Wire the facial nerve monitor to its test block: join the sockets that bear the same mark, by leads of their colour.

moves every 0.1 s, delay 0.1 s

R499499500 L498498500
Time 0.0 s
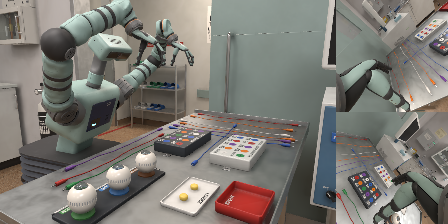C513 R486512488500600500595500468081t513490603i518589604m503590605e425498438 L517517581500600500405500532080t513510603i518411604m503410605e479514649

Lm500501500
Li498500500m500516499
Li497500500m500537488
Li496500500m501547468
Li497500500m502535463
Lm501515474
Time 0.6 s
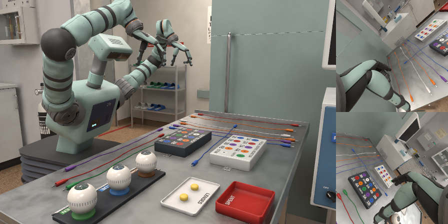C513 R486512488500600500595500468081t513490603i518589604m503590605e425498438 L517517582500600500405500532062t513510603i514411604m504460577e479514649

hold
Lm500501495
Lm500500496
Rm500499500
Ri498500500m500484499
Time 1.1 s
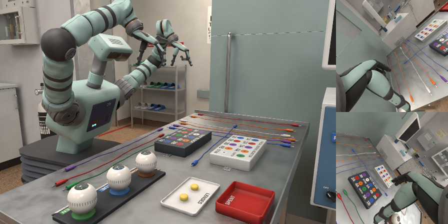C513 R486512488500600500595500468081t513490603i518589604m503588605e425498438 L517517581500600500405500532060t513511603i513412604m505463563e479514649

Ri496500500m500463488
Ri496500500m501453468
Ri497500500m502465463
Rm501485474
hold
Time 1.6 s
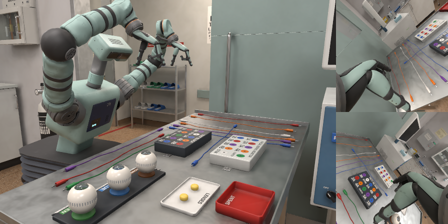C513 R486512488500600500595500468061t513490603i513589604m505537567e425498438 L517517582500600500405500532060t513511603i513412604m505463563e479514649

Rm500499495
Rm500500496
R497494500 L498494500
R495485501500500499500e493487502 L496486501500500499500e501491499
R495477501e489475504 L495477501e499482500
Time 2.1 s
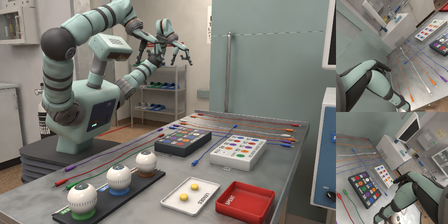C513 R485508488501600500595499468061t513489603i513589604m505537563e423496439 L517513582500600500405501532060t513511603i513412604m505463563e479513648

R494472501500500499500e489471504 L494472501e497475500
R497474500e493474504 L496474500e498476498
R501479499e495476504 L501478499e499478498
R504485498e497479502 L504484498e498480500
R504492498500500501500e498483500 L504491498e498484502
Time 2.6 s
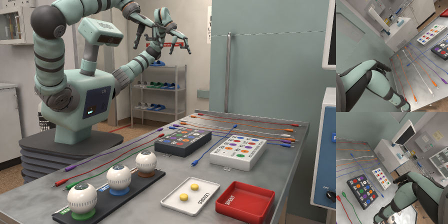C513 R485497488501600500595499467061t513489603i513589604m505537563e418481442 L516501582500600500405500532060t513511603i513412604m505463563e477500648

R502498498 L502498498500500500500
R500500499
hold
L499497500500500500500
R498498500
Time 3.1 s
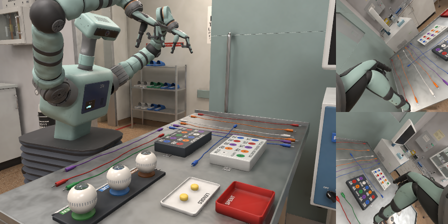C513 R486497487500600500595500468061t513489603i513589604m505537563e418479441 L518502581500600500405500532060t513511603i513412604m505463563e477498649

L499500499t500496501i500504501
L505507496502501499500t500492501i499509499
L512515492505502498500t500489496i499512493
L519523487507502498500t500487490i500511489
L523529485508502497500t500488487i501509488
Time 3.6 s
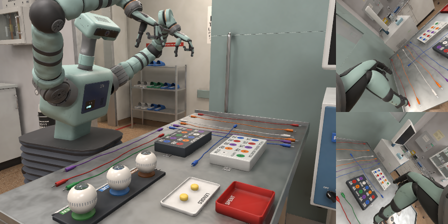C513 R486497488500600500595500468061t513489603i513589604m505537563e418479441 L525510577502600508406499534037t513495598i513428597m505463563e480499646

L526533484508503496500t500490490i501509493
L527534483508503496500t501489495i501510497
L527535483508502496500t501490498i501509499
L528535483508502496500t501489499
L528535483508503496500i500506499
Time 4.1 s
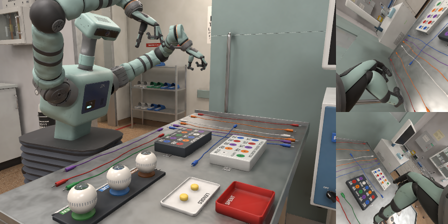C513 R486497488500600500595500468061t513489603i513589604m505537563e418479441 L541530569509597524408499539015t514480591i514441592m505463563e491505637

L528536483508503496500t499501499i500504498m500500499
L528536483507503496500t499507500i500501500
L528535483507502496500t500501500i500501501
L528535483507502496500i500501501
L529535483507503495500t501496500m500500501
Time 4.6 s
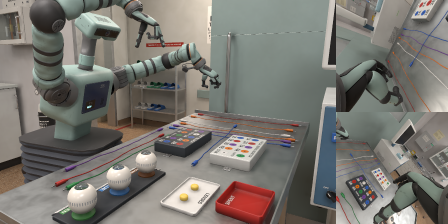C513 R486497488500600500595500468061t513489603i513589604m505537563e418479441 L556549560515592535409499542014t514480591i514443592m505463562e501516624

L528536484507503495500t500497499i500503499
L528536484507502495500t501490496i502511495m500500498
L528536484507502495500t500498500i500499500m501500500
L526534485507503496500t500501501i499497501m500500501
L522528487506503496500i499495502
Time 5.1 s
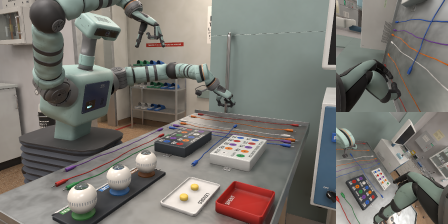C513 R486497487500600500595500468061t513489603i513589604m505537563e418479441 L572570552524585547412499547007t514475590i515446591m505464562e507528609

L517522490504502496500
L512515493503501497500
L507509497
L502503499
hold
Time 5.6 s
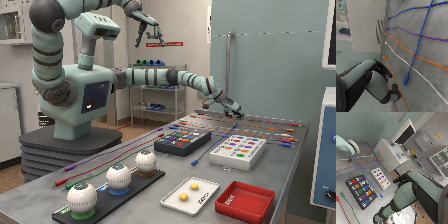C513 R486497487500600500595500468061t513489603i513589604m505537563e418479441 L578578548527582551412499548010t514477590i514445591m505464563e508534602

hold
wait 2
L499497500
L498496501
hold
hold
